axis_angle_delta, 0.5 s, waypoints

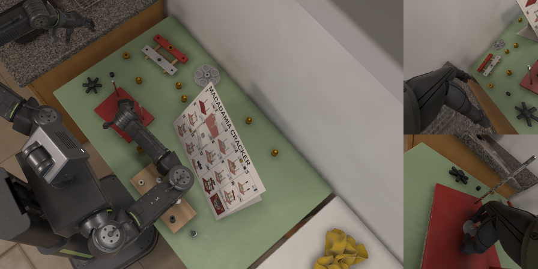R 329 237 13, -1 0 -100, 35 94 0, 17, tips 14 18 90, 14 59 91, 5 36 58, -8 34 52, -18 33 48. L 319 471 276, 0 0 -100, -100 0 0, 81, tips 13 11 103, 20 -89 104, 5 -90 105, -8 -33 56, -18 -33 50. Base. Camera 208 -412 1550, 21 25 -94, 85 -53 4

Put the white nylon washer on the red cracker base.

right position: 0.1 -0.5 5.5; rotation: -0.90 -0.27 0.35 0.3; gripper: 3.0; thumb: -0.1 -1.0 0.1; index: -0.1 1.1 0.0; middle: 0.0 0.0 0.1; ring: 0.0 0.0 0.1; little: 0.1 0.0 0.1
left position: 0.0 0.0 0.0; thumb: 0.0 0.0 0.0; index: 0.0 0.0 0.0; middle: 0.0 0.0 0.0; ring: 0.0 0.0 0.0; little: 0.1 0.0 0.0
base: 0.0 0.0 0.0
